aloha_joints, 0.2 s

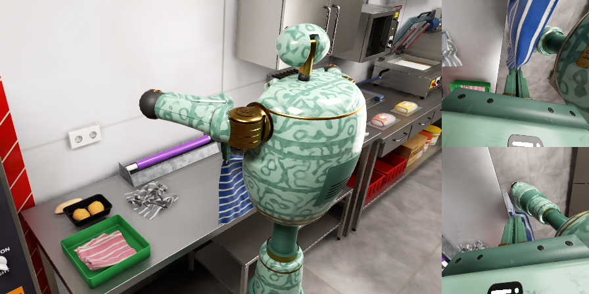R joints 81 57 -94 134 119 -105 19, 271 -213 380, -14 0 -99, -99 -3 14, 2. L joints 93 27 -106 125 118 -89 35, 269 74 381, -14 -1 -99, -99 -2 14, 2. Torso joints 719. Base. Camera -638 923 1105, 65 -59 -48, -66 -75 3
[1.624, 0.466, -1.849, 2.186, 2.058, -1.558, 0.602, 0.02, 1.408, 0.991, -1.642, 2.341, 2.080, -1.837, 0.335, 0.02, 0.719, 0.000, 0.000, 0.000]

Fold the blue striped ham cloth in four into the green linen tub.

[1.620, 0.465, -1.849, 2.185, 2.078, -1.555, 0.595, 0.00, 1.411, 0.996, -1.650, 2.341, 2.102, -1.842, 0.336, 0.00, 0.719, 0.000, 0.000, 0.000]
